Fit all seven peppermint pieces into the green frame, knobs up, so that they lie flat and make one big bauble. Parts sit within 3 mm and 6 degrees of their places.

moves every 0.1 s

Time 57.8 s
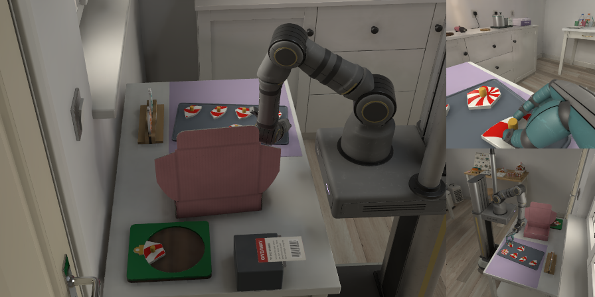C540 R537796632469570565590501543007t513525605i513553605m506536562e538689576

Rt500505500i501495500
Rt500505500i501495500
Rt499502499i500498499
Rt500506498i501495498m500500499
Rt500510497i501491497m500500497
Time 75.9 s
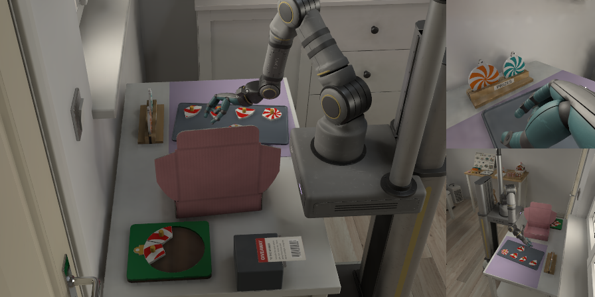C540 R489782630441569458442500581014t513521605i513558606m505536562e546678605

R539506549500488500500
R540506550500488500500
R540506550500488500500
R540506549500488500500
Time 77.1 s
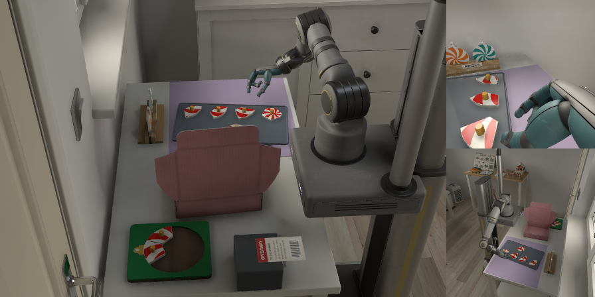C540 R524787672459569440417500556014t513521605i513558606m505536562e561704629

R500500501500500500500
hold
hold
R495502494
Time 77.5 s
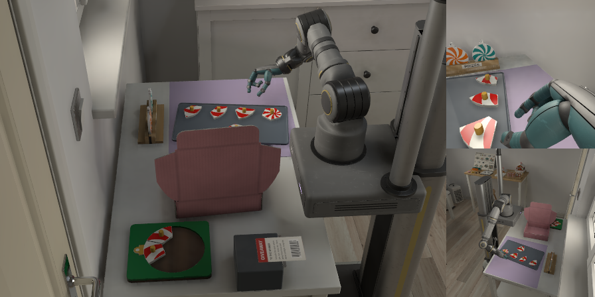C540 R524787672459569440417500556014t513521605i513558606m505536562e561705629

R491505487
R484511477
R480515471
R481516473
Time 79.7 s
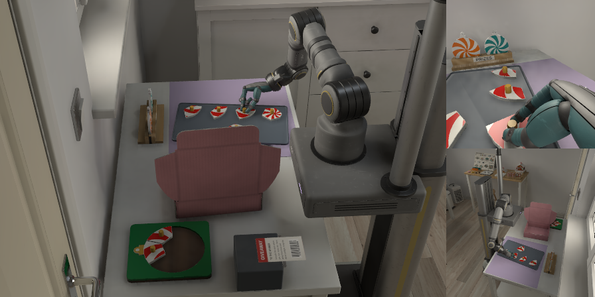C540 R515796659459569440417500556003t513525605i514545606m505536561e556703627

Rt500508498i500496498
Rt500506498i500498498m500500497
R500499500
R499493499t500507498m500500498
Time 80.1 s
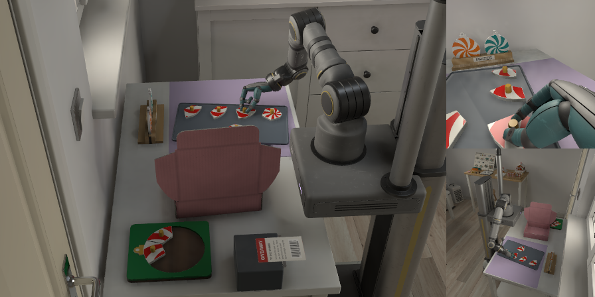C540 R515795659459569440417500556003t513526604i513547606m505536558e556703627

R497485498m500501499
R494474492501499500500
R490466486501498499500
R484459477502496499500
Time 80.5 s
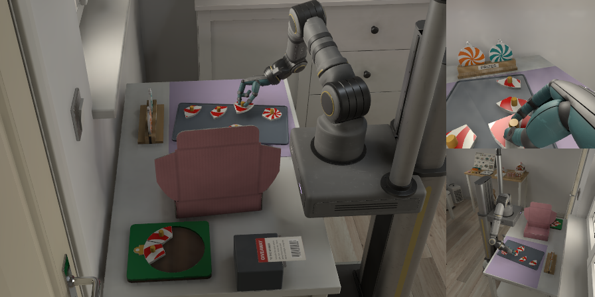C540 R513786656461570441417500555003t513527604i513548606m505537557e556696624

R479455469503495498500t501505499i501494499
R475455462504494498500t501506499i501493498m500500499
R472457459504493498500t501507498m500500498
R470461456504492498500t501508498i501492497
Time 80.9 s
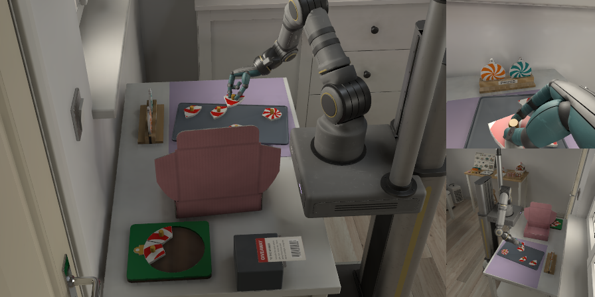C540 R504771643467574442413499549003t513527604i513547606m505537556e553680612

R470463455504492497500t501509497i501492497m500500498
R469465454504493497500i501491497m500500498
R469466454504493498500t501509497m500500498
R468467453504492498500
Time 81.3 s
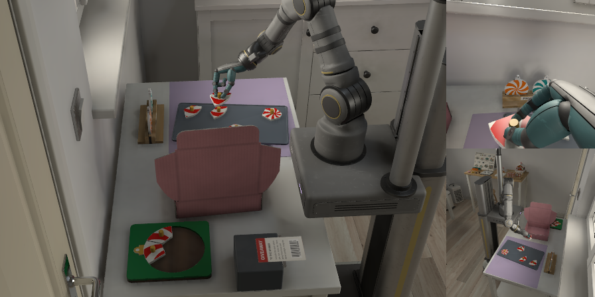C540 R494758626474578443409500541003t513527604i513547606m505537554e554668597

R468468452504492498500
R467469452504492498500
R468470452505493498500
R467471451505493498500
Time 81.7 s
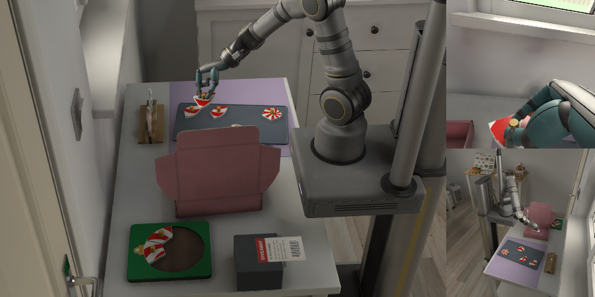C540 R483747609482582446405500532003t513527604i513547606m505537554e558662585

R467472451504492499500
R467473451504492499500
R467474451504492499500
R466474450504493499500t501507498i501492497m500501499
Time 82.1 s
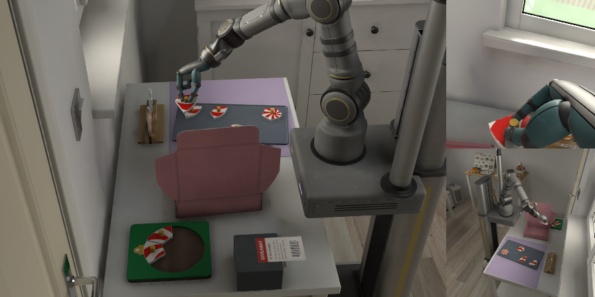C540 R471738591488585449403500523003t513527604i513547606m505537554e560660577

R466476449504493500500t501506499i501493498
R466477449504493500500t501504499i501496498m500500501
R466479449504492500500i501496499m500499502
R466480448504492500500m500499503
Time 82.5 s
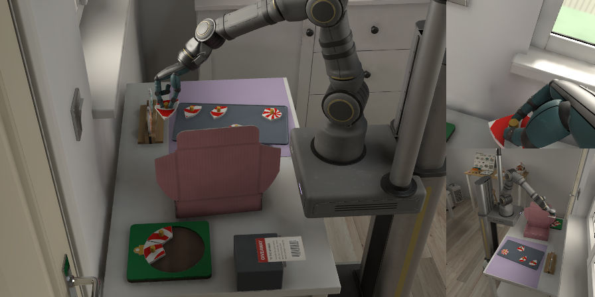C540 R459730573493588453401500514004t513527604i514548606m505537555e558660574

R465482448504493500500
R465484447503493500500
R465486448503493500500
R466490447502494500500
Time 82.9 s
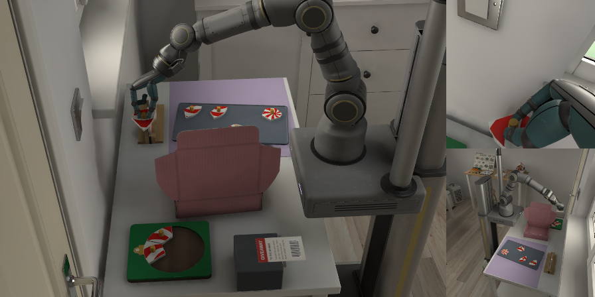C540 R447724554498590456400500505003t513527604i514548606m505537556e551662571

R468494445502496500500
R472501443500502500500t500505499i500494498m500500501
R478507443499507501500t501506499i501493498
R486515447498514501500t501507498i501492497m500500499
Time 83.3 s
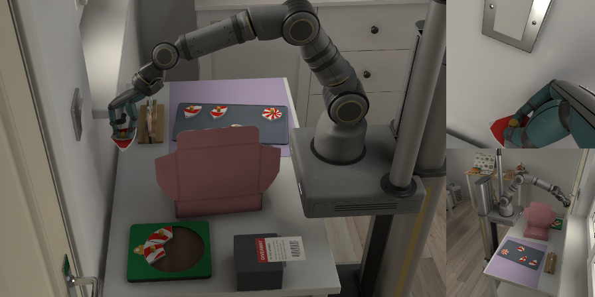C540 R438725533497590457400500508003t514527604i514548606m505537557e542667565

R494521454497519501500t501508498m500500498
R502524462496521501500t500509498i501491497
R506526470495522502500t501510497m500500498
R509525476495522502500
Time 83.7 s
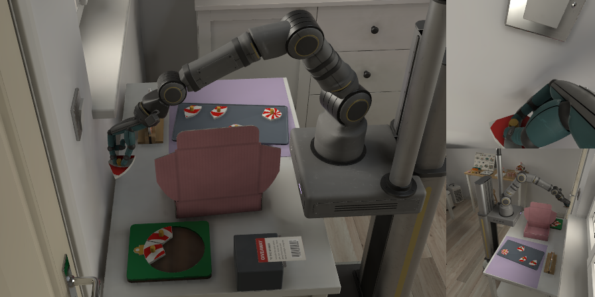C540 R438734520485588455405500533003t514527604i513547606m505537554e542668553

R511525479495522502500t500506498i501494498
R513525482496522502500t500507498i501492497
R514525484496522502500t500506499i501493498
R515524485496522503500t500508498i501493497
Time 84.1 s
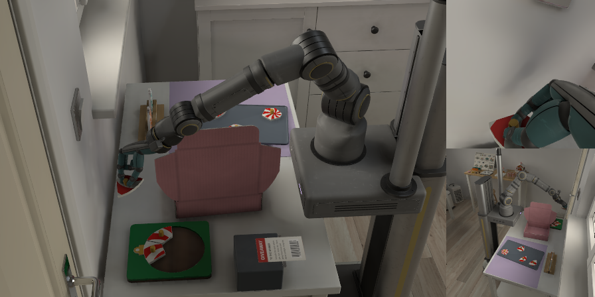C540 R442743513471585456417501556003t513527605i513547606m505537554e548672537

R515524486496522504500i501492497
R516524487497522504500t501506498i501495498
R516524488497522504500t501505499i501496499m500500501
R516524489497522504500m500500502
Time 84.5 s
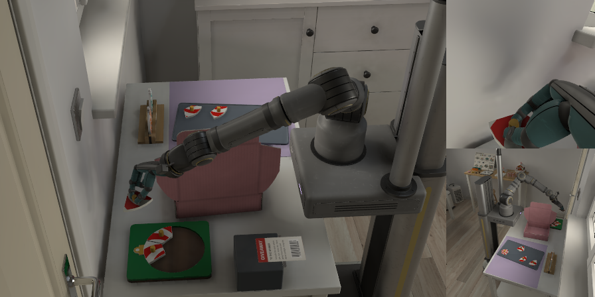C540 R447752508456581463436500576003t513527605i514548606m506537554e557683519

R516525489497522504500
R516526489497522504500t500504499m500500502
R516526489498522505500
R515527489498522505500
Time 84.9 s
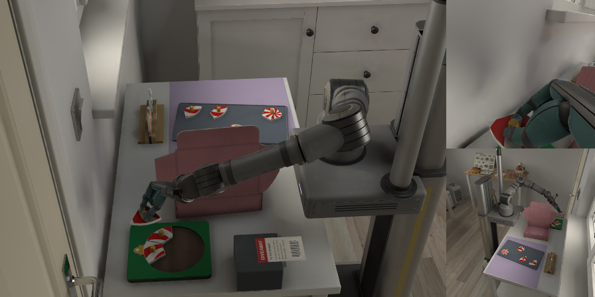C540 R453761504442578474458500591003t513527605i514548606m506537556e565699507

R515528488498522505500
R515530488498521504500
R516530489499521504500
R515532489499522504500
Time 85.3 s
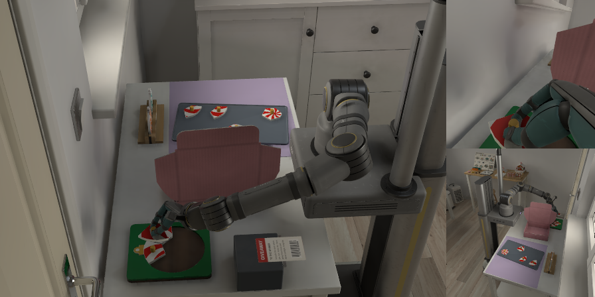C540 R458772500433574489484500599003t513527605i514548606m506537557e567715503

R515533489500522505500
R513533490500520504500
R512531491500516503500
R508528494500512502500
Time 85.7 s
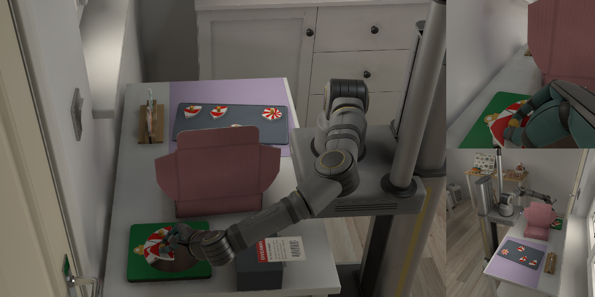C540 R463783497429570506508500600003t513527605i514548606m506537557e562727503

R505524497500508502500
R502515499
hold
hold
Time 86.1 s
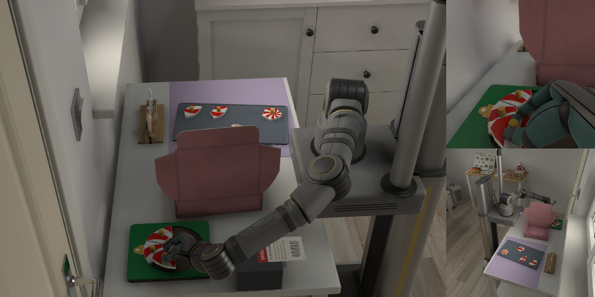C540 R463789496428569509513500599003t513527605i514548606m506537557e558732505

R500500501
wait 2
R500499501
R500499501499499499500
R501500502499498500500
R501501503498495500500
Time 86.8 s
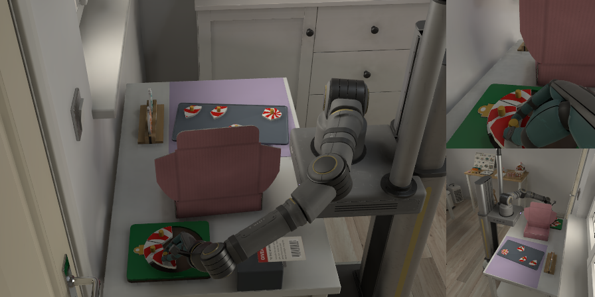C540 R464789497428569508512500599003t513527605i514548606m506537557e559732505

R502501505498492499500
R503502505499491499500
R502503504499494499500
R501504503500497499500
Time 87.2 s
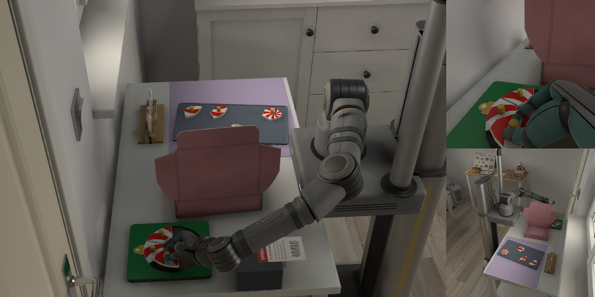C540 R465790498429570500502502600003t513527605i514548606m506537557e565730503

R500504502
R500503501500499500500
hold
Rt501505499
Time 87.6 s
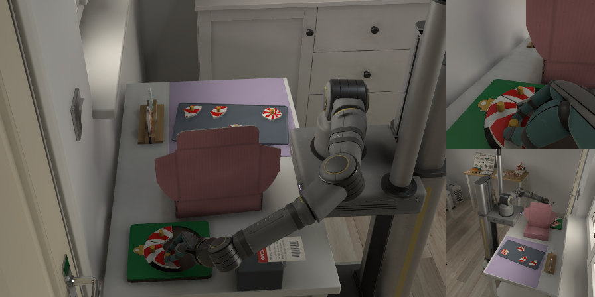C540 R465791498429570499501502600003t513527605i514548606m506537557e565730503

hold
hold
hold
hold
R500499502
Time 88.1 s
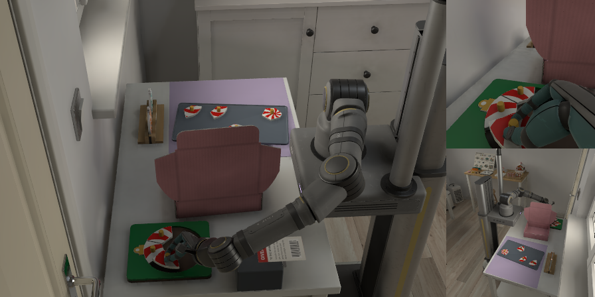C540 R465791498429570499501502600003t514527605i514548606m506537557e565731503

hold
hold
hold
R500500501501500499500
R500501501502499499500
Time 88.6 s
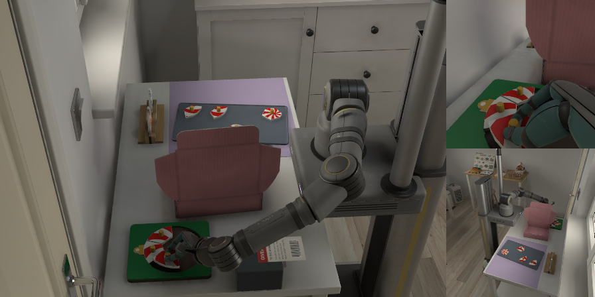C540 R465791498429570499501502600003t514527605i514548606m506537557e566730503

R500503501
R500504500
R500505500
R500506501
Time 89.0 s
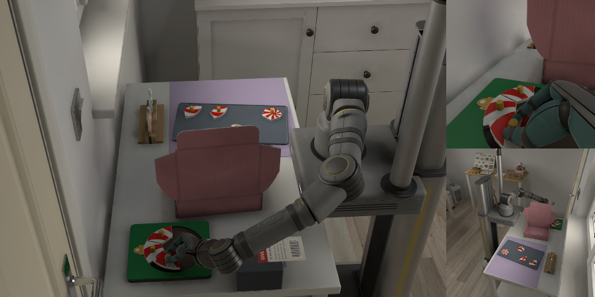C540 R465792498429571500500500600003t514527605i514548606m506537557e565731503

R499506501
R499505501
R496503499500501500500
R493502498500502500500
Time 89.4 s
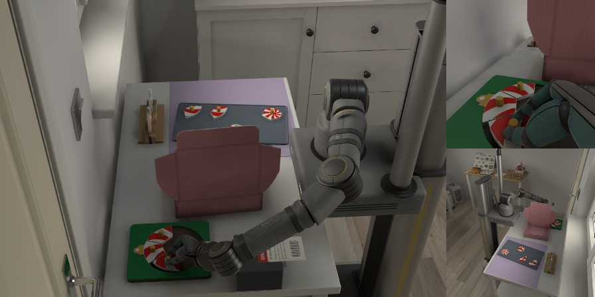C540 R465794498429571500500500600003t514527605i514548606m506537557e564733504

R493501498
R496501499
hold
hold
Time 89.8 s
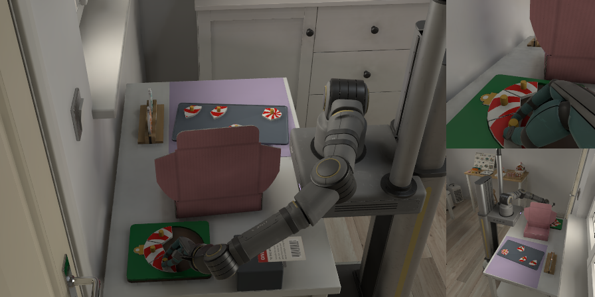C540 R463795497429571501502500600003t514527605i514548606m506537557e561734504

hold
Rt500502499i500498499
Rt500499500i500499500
Ri500501500
Rt500498500i500502500
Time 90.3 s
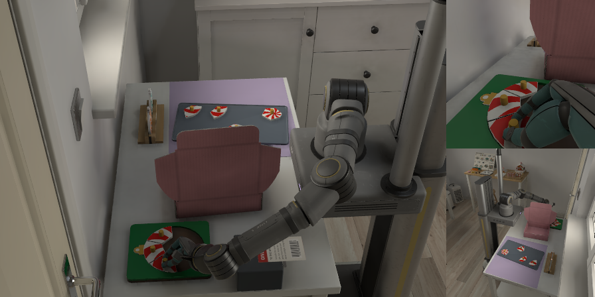C540 R463795497429571501502500600005t514526605i514549606m506537557e561734504

Rt500498500i500502500
Rt500497500i500503500
Rt500494500i499508500m500500502
Rt499497500
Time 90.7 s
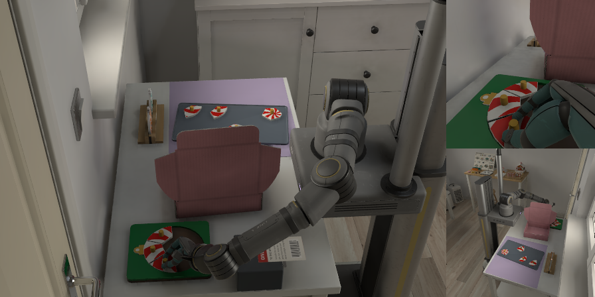C540 R463795497429571501502500600010t513522605i513553606m506537557e561734504

hold
Rm500500502
hold
Rm500500502
R500497501m500500502
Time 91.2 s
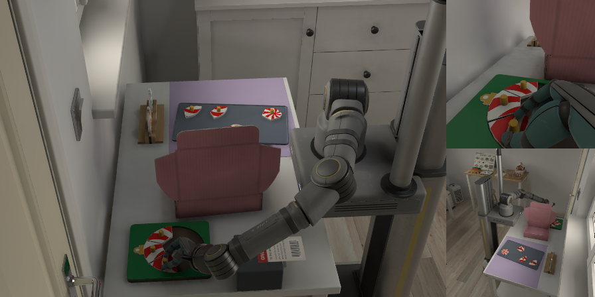C540 R463795497429571501502500600014t513521605i513558606m506537560e561734504

R500491501
R500484501
R500477501m500500501
R503470504500503500500
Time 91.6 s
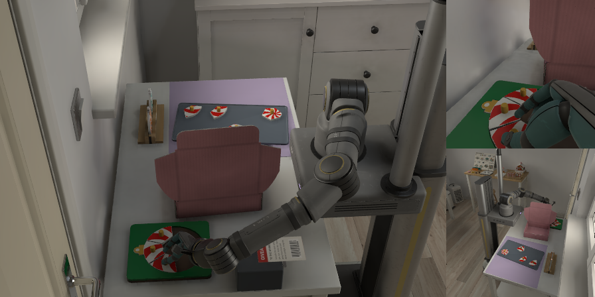C540 R463789497429571501502500600014t513521605i513558606m506537562e563731504

R507462509500507501500
R512455515500512503500e512481496
R515449519501516504500e513481497
R517446522501518504500
